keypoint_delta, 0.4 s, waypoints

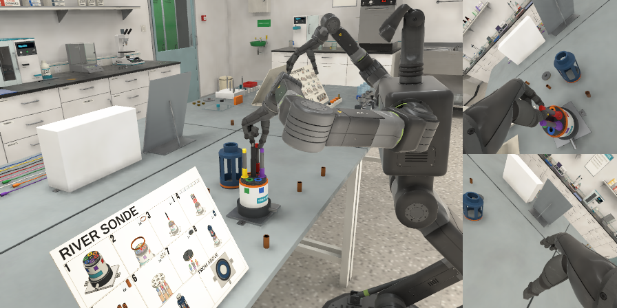R 300 240 1658, 0 100 0, -96 0 28, 96, tips 15 -12 123, 21 106 124, 4 106 125, -13 107 122, -28 104 102. L 68 395 1157, 0 100 0, 86 1 -52, 1, tips 15 -35 125, 16 -58 126, 6 -44 65, -10 -42 57, -21 -41 52. Base. Camera 626, -1 34 94, 100 3 0

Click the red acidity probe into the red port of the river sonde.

R500500500500500500500500500 L499509499505501497498501501t503476490i505525488m500499499r500499499l500500499 B500500500
